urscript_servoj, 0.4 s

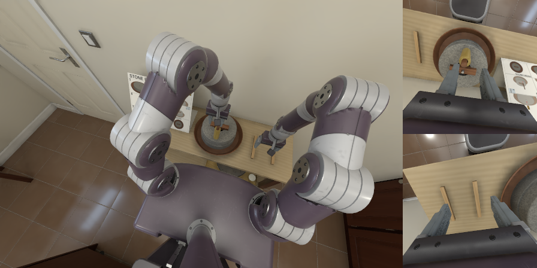R joints 3 24 34 107 0 15 -4, 384 -209 157, 1 0 -100, -1 100 0, 83. L joints -20 13 28 104 0 36 20, 391 65 264, 0 0 -100, 0 100 0, 44. Torso joints 831. Base. Head 17 62. Camera 3 18 867, 44 14 -88, 30 -95 0
servoj([0.0591, 0.4182, 0.5991, 1.8597, -0.0023, 0.2579, -0.0666]) # right
rq_move(29) # right
servoj([-0.3550, 0.2226, 0.4855, 1.8068, 0.0023, 0.6238, 0.3496]) # left
rq_move(136) # left
set_torso([0.831])
set_base([0.000, 0.000, 0.0000])
set_head([0.3043, 1.0851])

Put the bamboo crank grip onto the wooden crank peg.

servoj([0.0591, 0.4185, 0.5989, 1.8592, -0.0032, 0.2577, -0.0655]) # right
servoj([-0.1145, 0.1025, 0.5187, 1.9445, -0.0022, 0.5808, 0.1132]) # left
